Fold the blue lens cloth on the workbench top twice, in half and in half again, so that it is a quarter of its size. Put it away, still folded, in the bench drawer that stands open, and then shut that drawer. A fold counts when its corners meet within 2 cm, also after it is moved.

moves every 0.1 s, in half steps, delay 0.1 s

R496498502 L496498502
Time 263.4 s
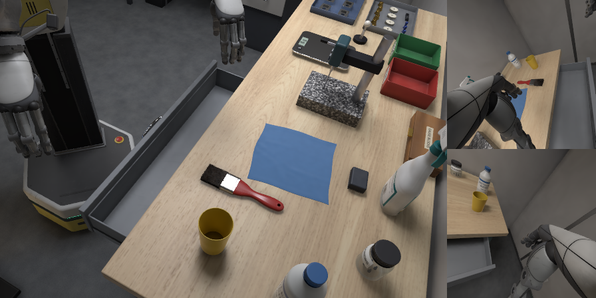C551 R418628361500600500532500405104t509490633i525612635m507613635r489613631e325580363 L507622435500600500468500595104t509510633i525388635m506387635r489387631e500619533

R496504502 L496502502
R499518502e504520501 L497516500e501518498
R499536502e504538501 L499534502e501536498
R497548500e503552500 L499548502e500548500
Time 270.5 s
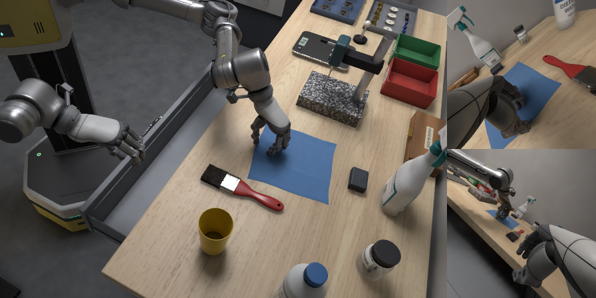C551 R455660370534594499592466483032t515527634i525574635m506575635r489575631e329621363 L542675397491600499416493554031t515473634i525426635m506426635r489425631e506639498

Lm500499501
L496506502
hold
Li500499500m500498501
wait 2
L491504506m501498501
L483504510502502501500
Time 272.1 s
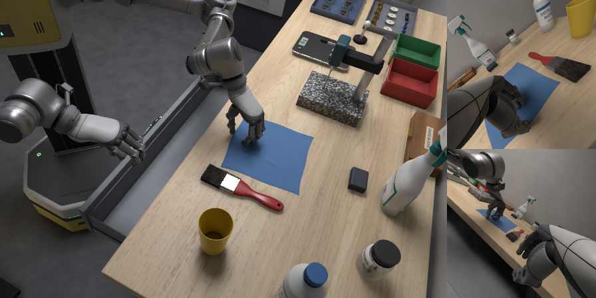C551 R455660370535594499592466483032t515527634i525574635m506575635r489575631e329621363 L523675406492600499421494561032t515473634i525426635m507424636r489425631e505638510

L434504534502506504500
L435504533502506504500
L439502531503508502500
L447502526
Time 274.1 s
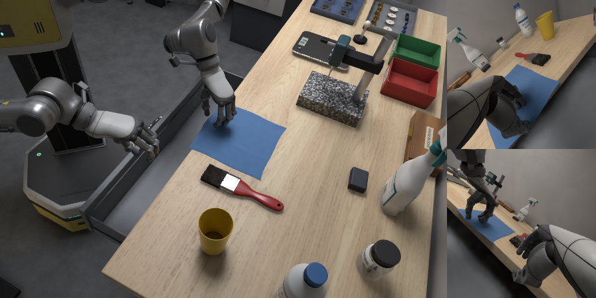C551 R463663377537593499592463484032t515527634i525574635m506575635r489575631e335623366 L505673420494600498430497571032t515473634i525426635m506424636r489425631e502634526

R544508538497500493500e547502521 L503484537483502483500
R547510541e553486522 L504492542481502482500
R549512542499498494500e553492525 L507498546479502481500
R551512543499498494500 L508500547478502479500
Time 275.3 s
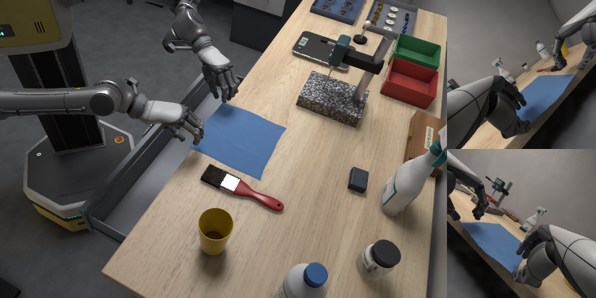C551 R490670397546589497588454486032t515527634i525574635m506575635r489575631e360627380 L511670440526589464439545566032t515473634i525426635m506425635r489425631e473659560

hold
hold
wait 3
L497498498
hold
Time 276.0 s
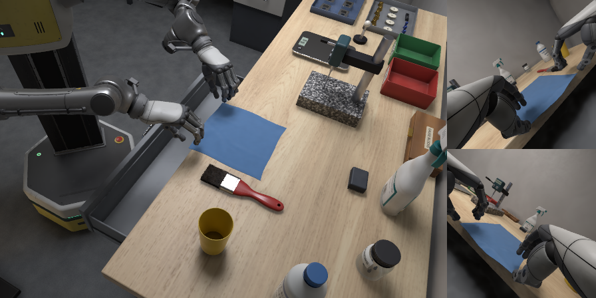C551 R490670397546589497588454486032t515527634i525574635m506575635r489575631e360627380 L511670440527589463439545565032t515473634i525426635m506425635r489425631e472660560

hold
R499498502
hold
R499500502 L499500502
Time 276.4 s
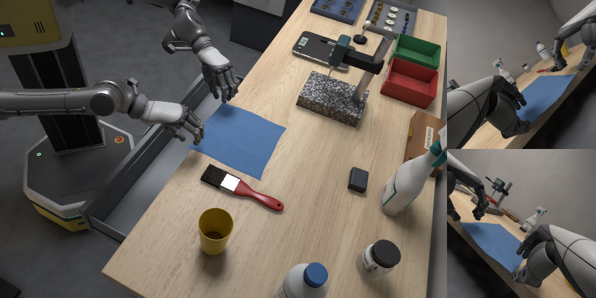C551 R490670397546589497588454486032t515527634i525574635m506575635r489575631e360627381 L511670439527589463439545565032t515473634i525426635m506425635r489425631e472660560

R497504500 L499504502
R500514500 L502512501
R504522498 L503520500500502500500
R507526497 L504524498
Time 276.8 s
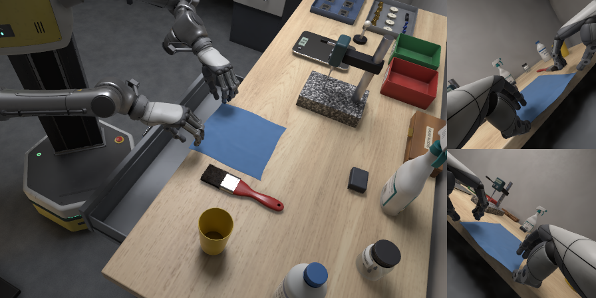C551 R490671396546589497588454486032t515527634i525574635m506575635r489575631e361628381 L511672440527589463439545565032t515473634i525426635m506425635r489425631e471661560

R506526499 L504524498
R501522498e513500509 L504520498498500499500
R500514500e514490508 L503512500
R500504500e513490506 L499504502
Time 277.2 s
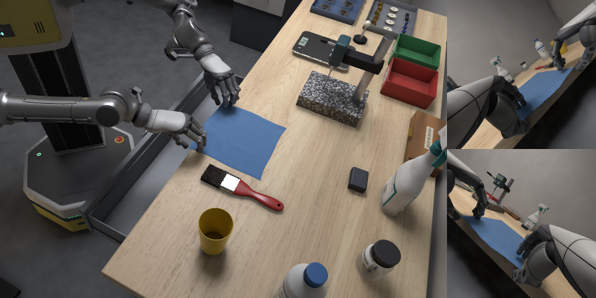C551 R492677396546589498588454486032t515527634i525574635m506575635r489575631e362630383 L513677439527589463440545566032t515473634i525426635m506425635r489425631e469664559

Re507494505 L499500502
R496498502
hold
hold
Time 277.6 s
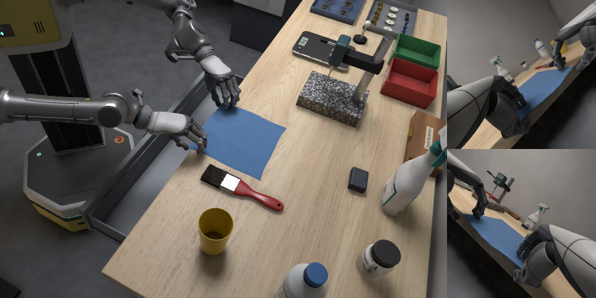C551 R492678395546589497588454486032t515527634i525574635m506575635r489575631e363628383 L513678439527589463440546565032t515473634i525426635m506425635r489425631e469665559

R499500502 L497500500
R500502503 L498502499
R500506503 L498504499
R502506501 L498504499
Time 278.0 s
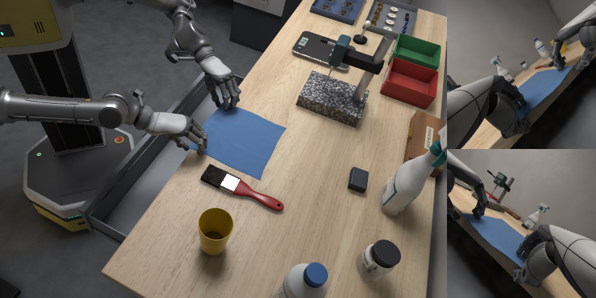C551 R493679396546589497588454486032t515527634i525574635m506575635r489575631e364629384 L513679438527589463440546565032t515473634i525426635m506425635r489425631e468666559

R500506500 L498506499
R502508501 L501506498m501500500
R502510501
R500510500502500501500m500500501 Lm501501501
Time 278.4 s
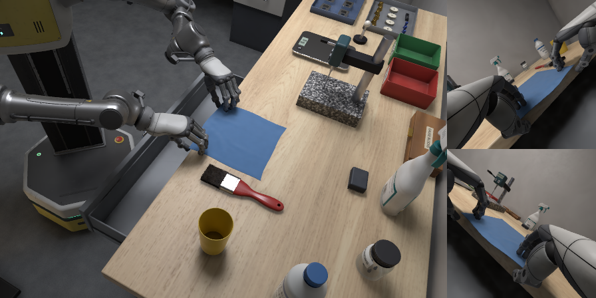C551 R493679396547588497587453486032t515527634i525574635m506575634r489575631e364629384 L513679438527588462440546565032t515473634i525426635m507425634r489425631e468666558

hold
Rm500500502
hold
Lm500501501
Rm500500502
R495510504500502500500t501503500i500497500m500502501r500496500 L497506500498500499500t501496500i500503500m500503501r500503500
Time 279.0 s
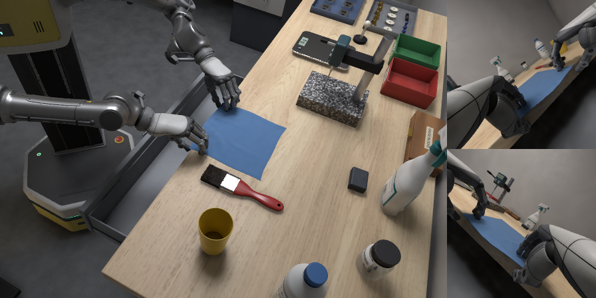C551 R493679396547588498587453486032t515527634i525574635m506574634r489575631e364629384 L513679438528588462440547565032t515473634i525426635m507425635r489425631e468666558

R490510508499502494500t501507500i500494500r500493500e489518495 L494506501493500495500t501493500i500507500m500506500r500507500
R486510510499500487500t502510500i500491500e479538492 L489506502490500490500t501495500i500510500m499500500r500510500
R486510510497500480500t500503499i500497499m500498500r500498500e469562495 L486508502485500487500t501496500i500505500r500505500
R485510511497500473500t500505498i499494498m500495499r500498499e463590503 L485508504480500483500t501496500i500502499r500505500
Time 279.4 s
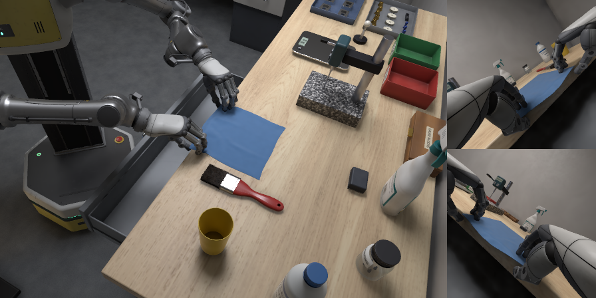C551 R492679396553585496584447486025t516534634i525573636m506577635r489570632e361633383 L513679438532585457443553562023t516467634i525430636m506426635r489433631e464671559

R485510511496500468500t500504498i499493498m500494499e457620519 L485508507475500477500m500499500
R486506510494500467500t500504499e457636541 L485506507473500476500t500498499i500505499m501501500r500502500
R487502508493500468500t500502500m500497500e464632555 L487502505476500478500t500494498i499508499m501503500r500503499
R490500503494500477500t499502500i500495499e477594550 L489500505483500486500t500493498
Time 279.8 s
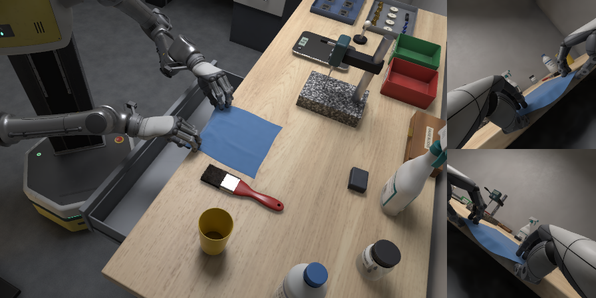C551 R490680398570571494570430488016t517538632i525569635m506572634r489569631e353655386 L511680439544570444452571552018t516464634i525433635m506426635r489434632e445686557

R493500500t500503499i500496499m500499500e489548529 Lt500493498i499506498m500503499
Rt500504499i500496499e499512512 L499498502497500498500t500494498i500504499m500503499r500501500
R499498502501502498500t500505499m500498500 Lt500495498i500504499
Rt500505499i499496499 L497498500t500495498m500502499r500501500
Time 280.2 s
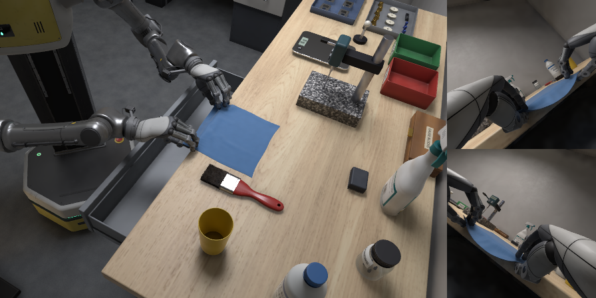C551 R490680398575565493565424489009t517542632i525565634m506570635r489568631e349668393 L510679439547565441456576548004t518456631i524441634m507430634r489436631e435692554

Rt500505498i499496499m500498499 Lt500495499i499504499m500502500r500502500
R497500500t500505498i499495499m500497499 Lt500494498
Rt499505498i500495499m500497499r500499500 Lt500492498i499505498m500502500r500502499
Rt499504499 Lt500491497i499507498m500503500r500503499
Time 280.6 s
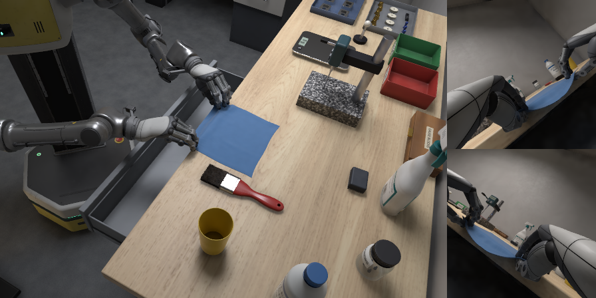C551 R490680398576565493564424489002t518547630i524563634m506568634r489568631e349668393 L510679439547565441456576548002t518455631i524441634m507432634r489437631e435692554

Rt499505499i499494498m500498500 Lt500490496i499508497m499503499
Rt499505498i499494498m500498500r500499500 Lt500489496i499509497m499503499
Rt499507498i499492498m500497500 Lt501487495i499510496m500503499
Rt500508497i499491497m500496499r500499500 Lt500489496i499509497m500501500
Rt500509497r500498500 Lt500494498i499508498r500501500
Rt500511495i499489496m500495498 Lt499497499i498506498m500499501
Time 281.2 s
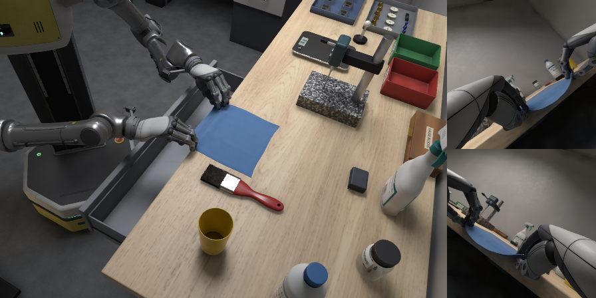C551 R490680398576565493564424489000t519549630i524562634m507566634r489566631e349668393 L510679439547565441456576548000t518453632i525441635m506436633r489438631e435692554

Rt500512495r500498500 Lt499499500i499504499
R496496502498498499500t500512495r500498500 L496494502t500494498i498507497m500501500
R495488504t500510496i498490497 L495486504498500499500t500491497i499509497r500502499
R493482503t500508497m500496499e498490489 L493482503t500490496m500502499
R494482505t500507497i498490497r500499500e498488489 L493482503t500490497
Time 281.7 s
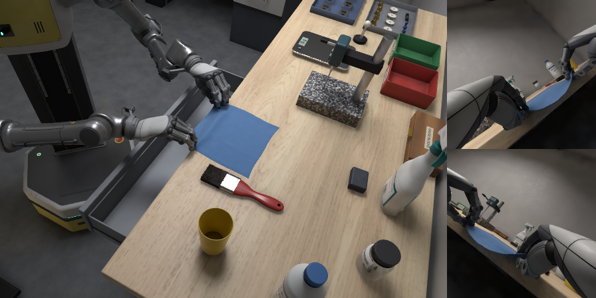C551 R490679398576565493564424490000t519550630i525562635m507564634r489564631e349668393 L510678439548564440456576547000t518453632i525441635m506436634r489439631e435691554

R494484505t500507497 L493486503t500490496m500501500
R496488502t500507498r500499500 L496488502t500490496i497510496
R497486500t500507498i498491497 L497486500499498502500t500490496m500501500
R500482500504502501500t500507498r500499500 L500482500501496506500t500490496
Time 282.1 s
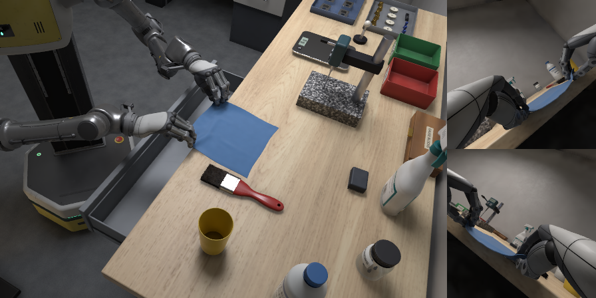C551 R489676399576565493564424490000t519549631i525561635m507564634r489563631e349667391 L509676439548564440456576547000t518453632i525441635m506437634r489440630e436691555

R500470500509504504500t500507497m499497499e509476487 L501470498501494516500t500490496
R501456498513504506500t500507497e513458478 L502456497500494524500t500490496
R502442497516506509500t500507497r500499500e519436469 L506440495501490533500t500490496
R505432496521510512500t500507497m500498500e524424470 L506430495502488538500t500490496e623422499
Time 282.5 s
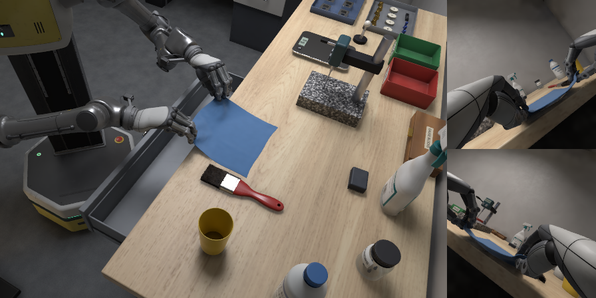C551 R490670398574568495566427483000t519549631i525561635m506562633r489562631e350662388 L510669439541570442445570545000t518453632i525441635m506438633r489440630e444687555

R504430498521510512500t500507497 L505430496503488537500t500490496e653348529
R501438498516506512500t500507497r500499500 L506438499505490531500t500490496e655276551
R501444498513504509500t500508497 L504444498505492528500t500490496e627248538
R501438496512504511500t500508497 L505438493506494529500t500490496e592244511
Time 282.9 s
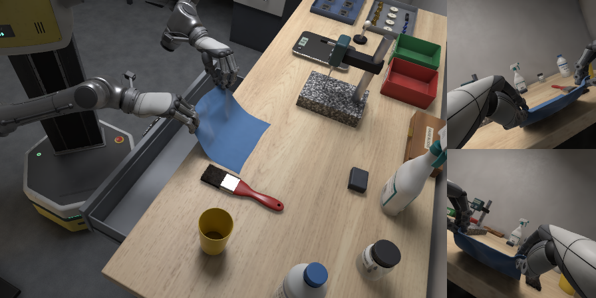C551 R491656398567574502571437469000t518549631i525561635m506562634r489561631e355647383 L511656438525581447424551541000t518453632i525440636m506438633r489440630e478646563

R501428491511504512500t500508497r500499500 L504426488510494531500t500490496e562278488
R501418491510504514500t500508497m500498499e515450496 L503418485513496534500t500490496e541348473
R503418492510502514500t500508497e524400487 L505416486514498532500t500490496e531428466
R503420495508500513500t500508497r500499500e520382485 L504418491514498529500t500490496e529476462
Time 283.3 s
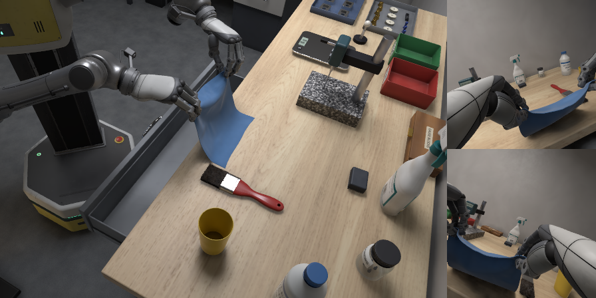C551 R491643396561579506575445463000t518549631i525561635m506562634r489560631e358637381 L512643436509588453415531542000t518453632i525440636m506438633r489440630e486616561

R503416492505500513500t500508497e519390494 L503420492513500524500t500490496e532494454
R499434494505500513500t500508497 L499434494511500520500t500490496e526494460
R499444494505500511500t500508497r500499500 L501446496507500515500t500490496
R500460497504500508500t500508497 L500460497506500509500t500490496
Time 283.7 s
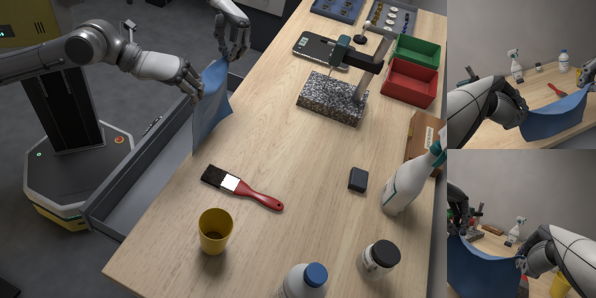C551 R492629395553585509580454461000t518549631i525561635m506562634r489559631e361617380 L512629434494591460411513544000t518453632i525440636m506438633r489440630e491613553

R498472499t500508497 L498472499504500505500t500490496
R497486500502500501500t500508497r500499500 L497484500t500490496
R497494500t500508497 Lt500490496
Rt500508497 Lt500490496
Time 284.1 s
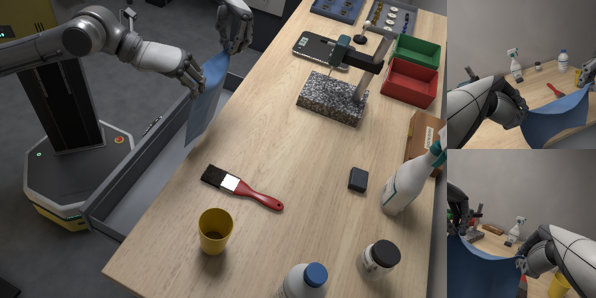C551 R492624394550586511581458460000t518549631i525561635m506562634r489558631e363612381 L512624434491592462411509544000t518453632i525440636m506438633r489440630e493610550

Rt500508497r500499500 Lt500490496
Rt500508497i499490497 Lt500490496
Rt500508497 Lt500490496
Rt500508497r500499500 Lt500490496
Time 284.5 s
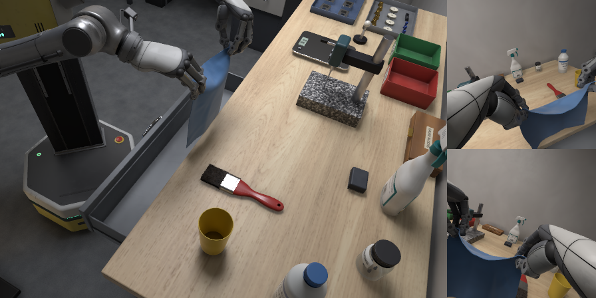C551 R492624395550586511581457460000t518549632i525561635m506562634r489557631e363612381 L512624434491592462411509544000t518453632i525440636m506438633r489440630e493610550

Rt500509496m500498499 Lt500490496
Rt500509496 Lt500490496
Rt500509496r500499500 Lt500490496
Rt500509497m500498500 Lt500490496
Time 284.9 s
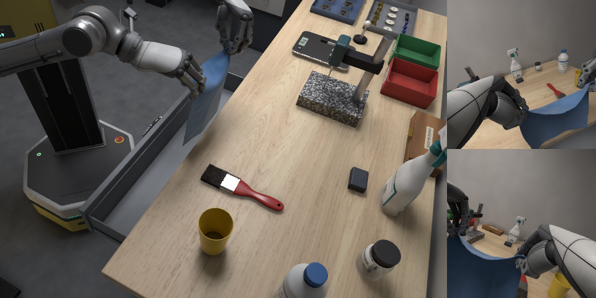C551 R492624395550586511581457460000t518548632i526560635m506562634r489556631e363612381 L512624434491592462411509544000t518453632i525440636m506438633r489440630e493610550

Rt500509497 Lt500490496
Rt500509496r500499500 Lt500490496
Rt500510496i498490496m500497499 Lt500490496
Rt500510496 Lt500490496
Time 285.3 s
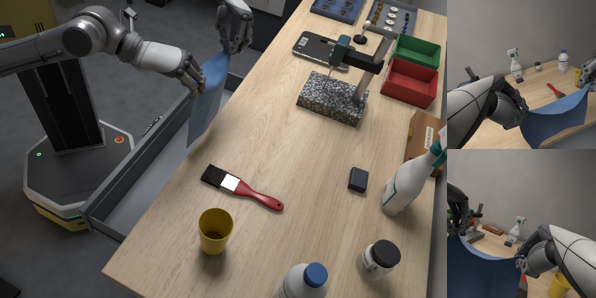C551 R492624395550586511581457460000t518548632i526561636m506561634r489555631e363612381 L512624434491592462411509544000t518453632i525440636m506438633r489440630e493610550

Rt500510496 Lt500490496
Rt500510496 Lt500490496
Rt500510496 Lt500490496
Rt500510496 Lt500490496
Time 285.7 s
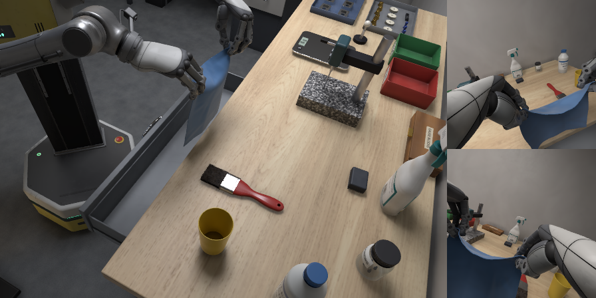C551 R492624395550586511581457460000t518548632i526560635m506561634r489555631e363612381 L512624434491592462411509544000t518453632i525440636m506438633r489440630e493610550

Rt500510496 Lt500490496
Rt500510496 Lt500490496
Rt500510496 Lt500490496
Rt500510496 Lt500490496
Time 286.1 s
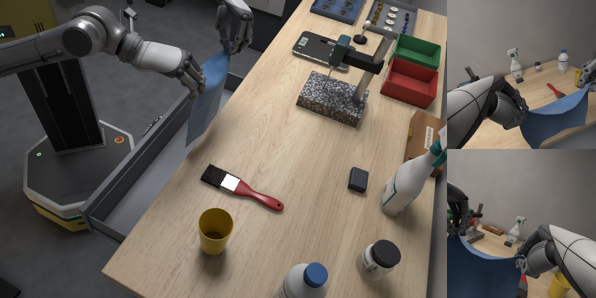C551 R492624395550586511581457460000t518548632i526560635m506561634r489555631e363612381 L512624434491592462411509544000t518453632i525440636m506438633r489440630e493610550

Rt500510496 Lt500490496
Rt500510496 Lt500490496
Rt500510496 Lt500490496
Rt500510496 Lt500490496
Rt500510496 Lt500490496
Rt500510496 Lt500490496
R499498502t500510496 L499498502t500490496
R500502500498500499500t500510496 L501500498498500499500t500490496
R507506497498500496500t500510496 L508504496498500496500t500490496
R512512494497500493500t500510496 L512508494496500492500t500490496
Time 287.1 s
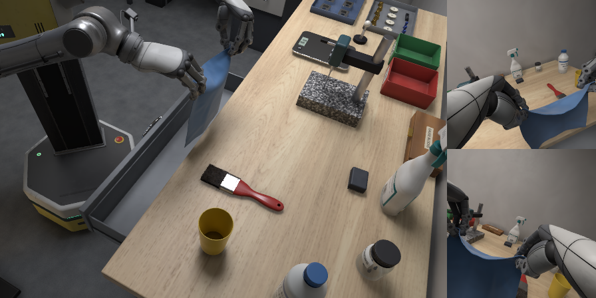C551 R493625394551586510581457460000t518548632i526560635m506561634r489555631e363613381 L513625433491592461411510544000t518453632i525440636m506438633r489440630e493610550

R519518491496502492500t500510496 L517512493495500489500t500490496
R520522489494502491500t500510496e512512511 L521514491494500488500t500490496
R522524489494500488500t500510496e509504509 L522518489493500485500t500490496
R524526487492500487500t500510496e509498509 L522522489492500484500t500490496
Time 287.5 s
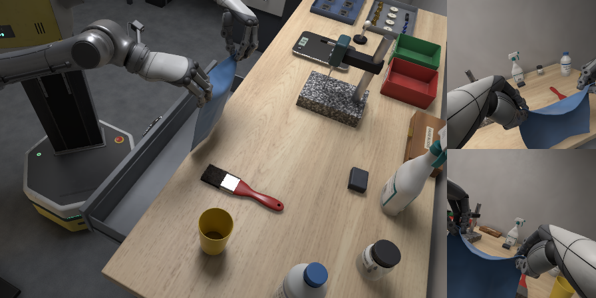C551 R497629392555583508578451461000t518548632i526560635m506561634r489555631e365615382 L518627431498591459412518544000t518453632i525440636m506438633r489440630e493611550

R524530487493500485500t500510496e512498511 L524526487490500483500t500490496
R524534487493500485500t500510496e515500513 L525530488489500480500t500490496
R524538487493500485500t500510496e518506515 L522536489489500478500t500490496e497516500
R525542488492502484500t500510496e521516519 L522542489487500476500t500490496e497542500
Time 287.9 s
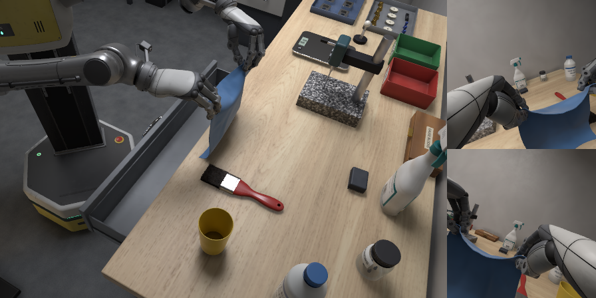C551 R503636389563577504573442464000t518548632i526560635m506561634r489555631e366614384 L524633428509588453415532542000t518453632i525440636m506438633r489440630e492613551

R525540488491502481500t500510496e521526522 L522542489487500476500t500490496
R524544487491500481500t500510496e522540525 L524546490486500475500t500490496
R522542489492500484500t500510496e524544529 L521542491487500476500t500490496
R517540490492500484500t500510496e522546528 L519538491489500480500t500490496
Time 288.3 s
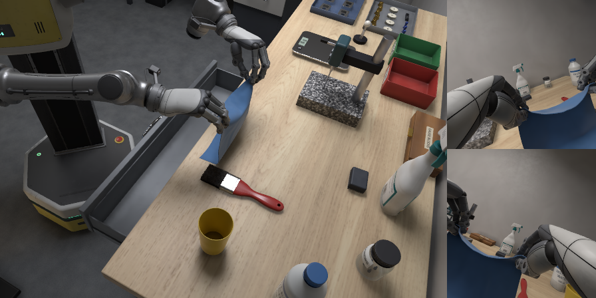C551 R510645385573569499565431468000t518548632i526560635m506561634r489555631e370622389 L530644425525580445423551538000t518453632i525440636m506438633r489440630e492626551

R512528494494500488500t500510496e520544527 L513528492490500486500t500490496
R508518496496500492500t500510496e514534525 L506518495494502491500t500490496
R501508498t500510496e510518517 L501508498496500495500t500490496
Rt500510496e506504509 Lt500490496
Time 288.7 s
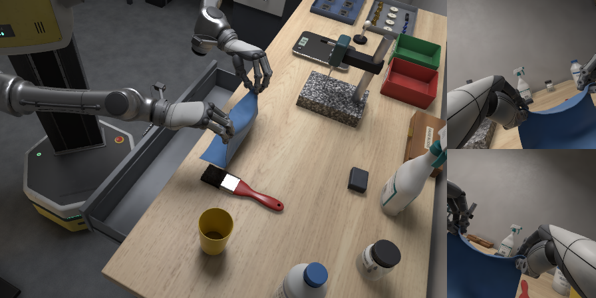C551 R513650384577564497561426471000t518548632i526560635m506561634r489555631e372629392 L533648423531575442427558536000t518453632i525440636m506438633r489440630e491635550

Rt500510496 Lt500490496
Rt500510496 Lt500490496
Rt500510496 Lt500490496
Rt500510496 Lt500490496
Rt500510496 Lt500490496
Rt500510496 L498496503t500490496
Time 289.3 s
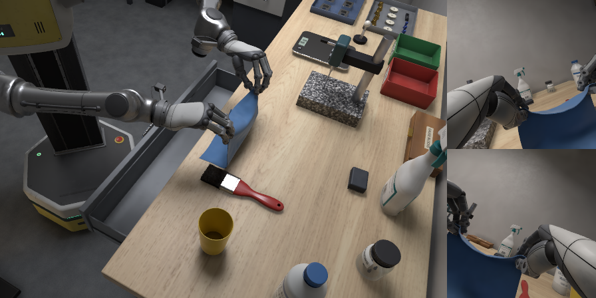C551 R513650384577564497560426471000t518548632i526560635m506561634r489555631e372629392 L533648424531575442427558536000t518453632i525440636m506438633r489440630e491635550

Rt500510496 Lt500490496
Rt500510496 Lt500490496
Rt500510496 Lt500490496
Rt500510496 Lt500490496
R496500502t500510496 L499498502t500490496
R496504502t500510496 L499502502t500490496
R496510502t500510496 L497510500t500490496
